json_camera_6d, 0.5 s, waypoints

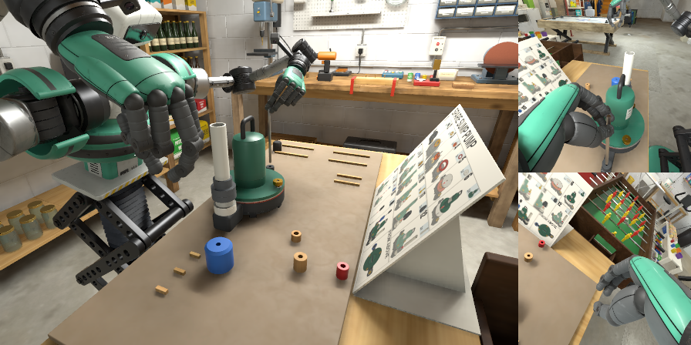R -101 -9 321, 3 90 43, 94 12 -32, 16, tips 15 32 124, 24 63 125, 6 62 125, -10 40 66, -22 39 59. L 32 -186 826, -57 81 16, -16 -30 94, 0, tips 15 -40 124, 24 -56 125, 6 -54 126, -10 -43 56, -22 -42 51. Base. Camera 1254, -3 -90 -43
{"right": {"position": [-0.101, -0.009, 0.321], "rotation": [0.345, -0.416, 0.842, 0.938, 0.124, -0.323], "gripper": 0.016, "thumb": [0.015, 0.032, 0.124], "index": [0.024, 0.063, 0.125], "middle": [0.006, 0.062, 0.125], "ring": [-0.010, 0.040, 0.066], "little": [-0.022, 0.039, 0.059]}, "left": {"position": [0.032, -0.186, 0.826], "rotation": [-0.807, -0.511, -0.297, -0.158, -0.298, 0.941], "gripper": 0.000, "thumb": [0.015, -0.040, 0.124], "index": [0.024, -0.056, 0.125], "middle": [0.006, -0.054, 0.126], "ring": [-0.010, -0.043, 0.056], "little": [-0.022, -0.042, 0.051]}, "base": [0.000, 0.000, 0.000]}

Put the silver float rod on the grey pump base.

{"right": {"position": [-0.101, -0.009, 0.321], "rotation": [0.345, -0.416, 0.841, 0.938, 0.124, -0.323], "gripper": 0.016, "thumb": [0.015, 0.032, 0.124], "index": [0.023, 0.063, 0.126], "middle": [0.006, 0.062, 0.125], "ring": [-0.010, 0.040, 0.066], "little": [-0.021, 0.040, 0.058]}, "left": {"position": [0.032, -0.178, 0.827], "rotation": [-0.807, -0.511, -0.297, -0.158, -0.298, 0.941], "gripper": 0.000, "thumb": [0.017, -0.055, 0.118], "index": [0.022, -0.048, 0.122], "middle": [0.006, -0.045, 0.122], "ring": [-0.010, -0.043, 0.055], "little": [-0.021, -0.042, 0.051]}, "base": [0.000, 0.000, 0.000]}
